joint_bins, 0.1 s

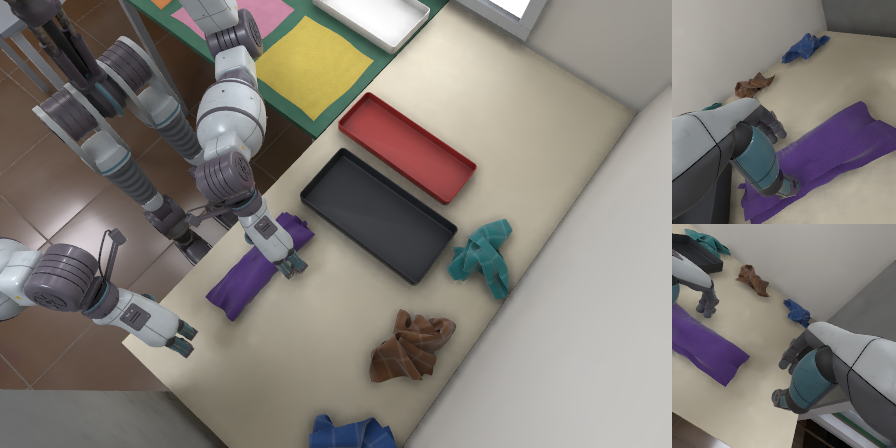R joints -2 45 -13 132 23 -72 33, 458 -272 111, -1 0 -100, 100 8 -1, 39, tips 21 28 153, 30 88 155, 6 88 155. L joints 13 15 -42 115 -9 -82 43, 493 -25 28, 0 -1 -100, -100 3 0, 75, tips 21 -10 153, 30 -106 155, 6 -106 155. Torso joints 569. Base. Camera 784 -165 1047, -21 27 -94, 78 63 0

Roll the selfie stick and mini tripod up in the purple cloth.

128 128 128 128 128 128 128 83 128 128 128 128 128 128 128 128 128 128 128 128 127 128 129 128 162 128 128 128 128 128 128 128 128 128 128 128 128 128
